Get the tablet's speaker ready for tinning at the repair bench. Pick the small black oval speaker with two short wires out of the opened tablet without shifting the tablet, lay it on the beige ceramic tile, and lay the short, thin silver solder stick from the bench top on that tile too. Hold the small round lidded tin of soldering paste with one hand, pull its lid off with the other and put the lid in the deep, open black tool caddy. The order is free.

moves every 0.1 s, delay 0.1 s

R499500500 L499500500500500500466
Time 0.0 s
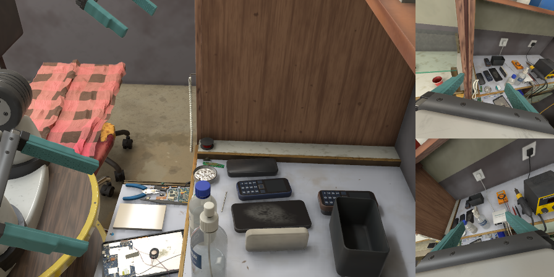C537 R465606353582555517505523403110e334558385 L467595480578553466458504409110e330556479

L501502498
L503507495500499501500
L508514489500498502500
L512522484500498502500
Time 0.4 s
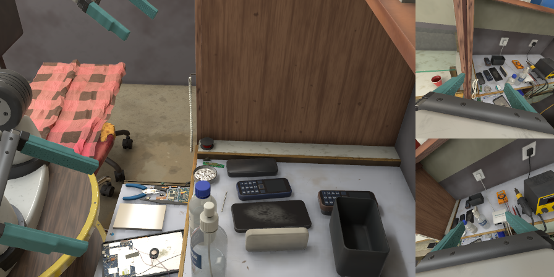C537 R465606353582555517505523403110e334558385 L468597478578553467459503409095e330555478

L516529478501497503500
L519534474501496504500
L521537473501496504500
L521537473501496504500
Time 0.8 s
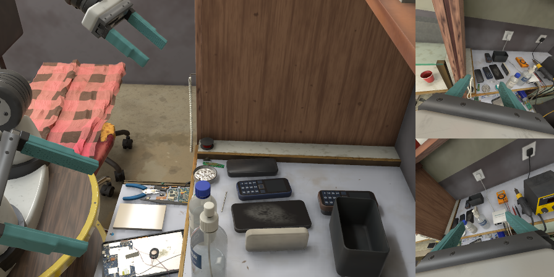C537 R465606352582555517505523403110e334558385 L476611468576558471463502407076e338551479

L520537472500496504500
L520537472500497504500
L520537472501496504500
L520537472501496504500
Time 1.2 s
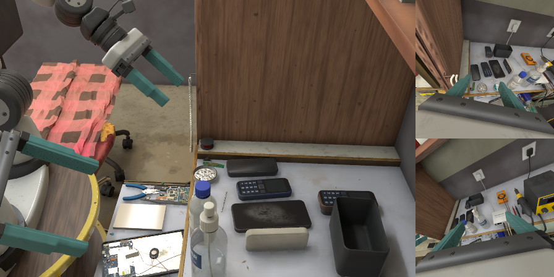C537 R465606353582555517505523403110e334558385 L486628456574563476469501405076e356544482

L520536472500496503500
L521536472500496503500
L521537472500497504500
R499499500 L521537473500497503500
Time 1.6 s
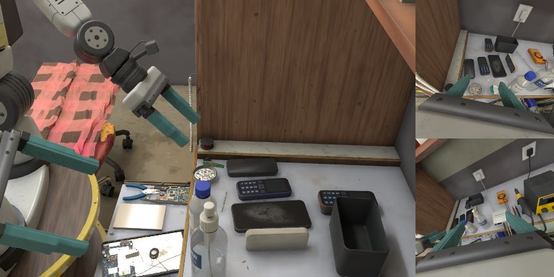C537 R465606352582555517505523403110e334558385 L496645443571568481474500403076e383541483

L522536476501498502500
L523537478500499501500e566516496
L522535481500499501500e561520498
L520531485e552521497
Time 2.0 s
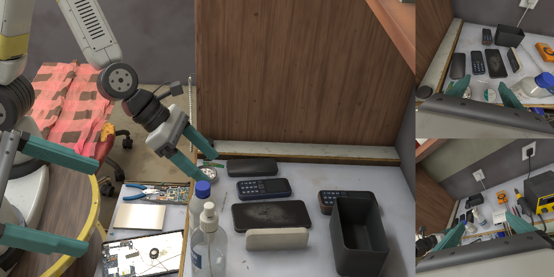C537 R465606352582555517505523403110e334558385 L506662433569571484477500403076e413545480

L514523489e537517497
L508514494e522511498
L504507498e512506499
L502503499e506504500
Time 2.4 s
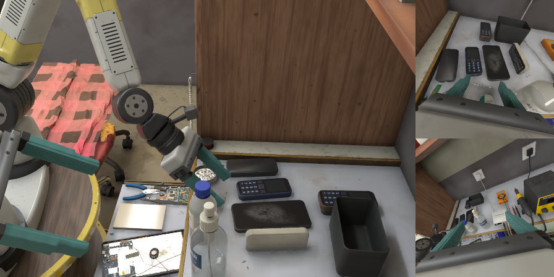C537 R465606352582555517505523403110e334558385 L512671428569571485478500402076e430552479

Le503502500
hold
L499499500
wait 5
L498499501
hold
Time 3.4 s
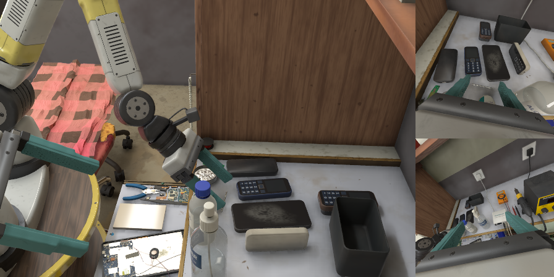C537 R465606352582555517505523403110e334558385 L513672428569571484478500403076e432553479

hold
L499499501500500499496
L500501501
L501504500
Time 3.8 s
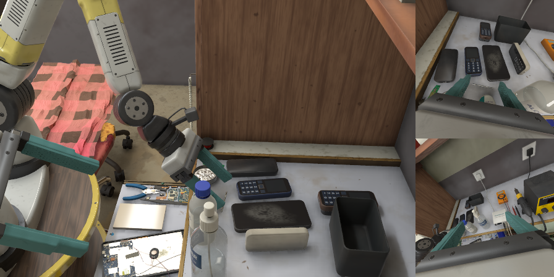C537 R465606352582555517505523403110e334558385 L513672428569570485478500402076e432553479

L501507499499499500500
L501509500
L502509500
L501508500
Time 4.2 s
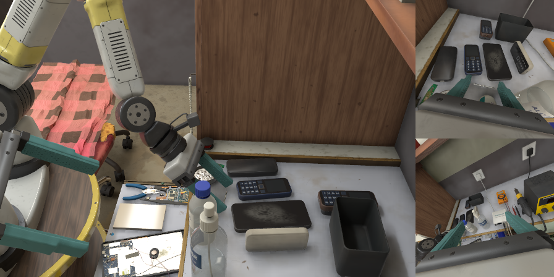C537 R465606352582555517505523403110e334558385 L514676428569570485479500402072e435555479

L500505500
L499503501
hold
hold
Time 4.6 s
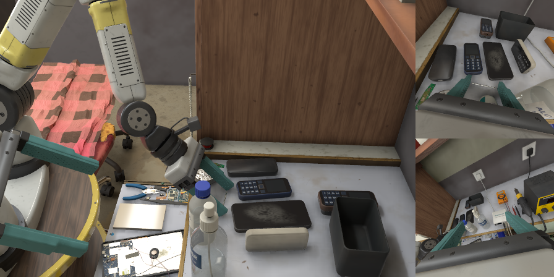C537 R465606352582555517505523403110e334558385 L514677428570570485479500402072e438557479

L499501501
L499500501500500500489
hold
hold
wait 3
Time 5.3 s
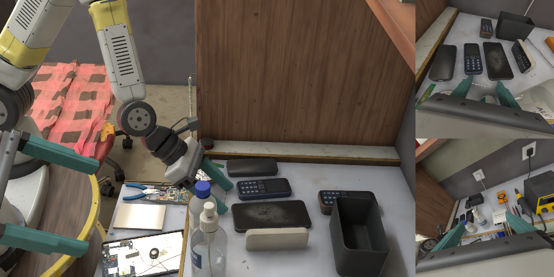C537 R465606352582555517505523403110e334558385 L514677428570570485479500402063e438557479

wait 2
L499496500
L499493500
L497488501500501500500
L494485503500503501500
L489486504500507501500
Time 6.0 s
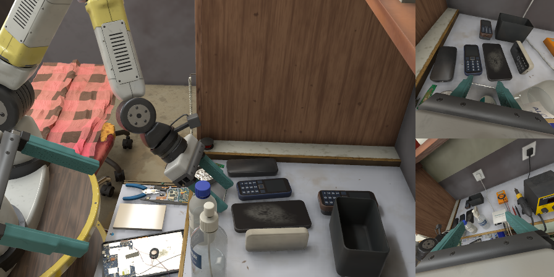C537 R465606352582555517505523403110e334558385 L514675428570570484478500402063e435555479

L483488505500511501500
L478491507501514501500
L474494508501516501500
L472496508501517501500
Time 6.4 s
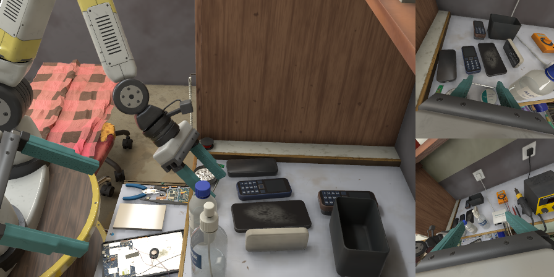C537 R465606352582555518505524403110e334558385 L507669430565572475463500407063e425551485

L472497509501518501500
L473498508500518502500
L474498508500517502500
L474501508500516501500
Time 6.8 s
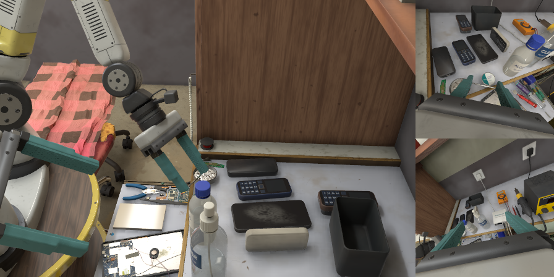C537 R465606352582555518505524403110e334558385 L495668434555573459440501420063e416550499

L475505509500517501500
L476509509501518501500
L477512510501518501500
L477515509501518501500
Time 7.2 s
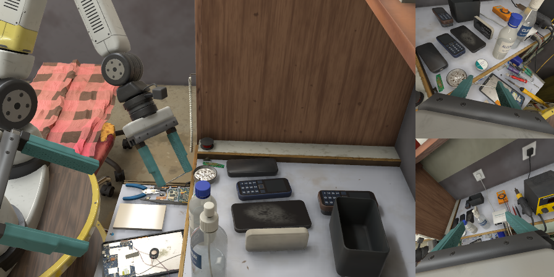C537 R465606353582555518505524403110e334558385 L484670438541575448421501438063e412557517

L478516509501517500500e502531540
L478517509501517500500e502533538
L477519510501517501500e503533533
L476524510501517501500e506533528
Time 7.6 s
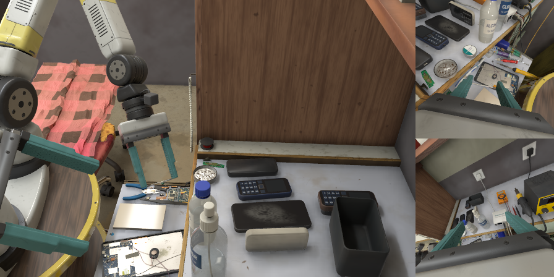C537 R465606353582555518505523403110e334558385 L474678442526576440408501462063e413570534

L476529510501516501500e508533525
L477535511500515501500e511534521
L478539511500513500500e513533517
L481537508501511500500e514529512
